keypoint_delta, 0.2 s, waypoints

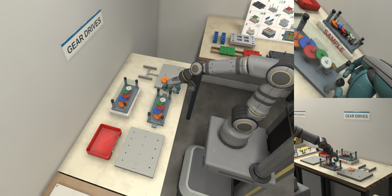R 119 730 675, -4 100 1, -95 -4 30, 14, tips 14 21 90, 14 58 91, 5 36 62. Base. Camera 791, -1 75 66, 100 1 0

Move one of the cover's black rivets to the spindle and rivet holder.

R500506500504500500495499502t500500500i500500500m500500500 B500500500
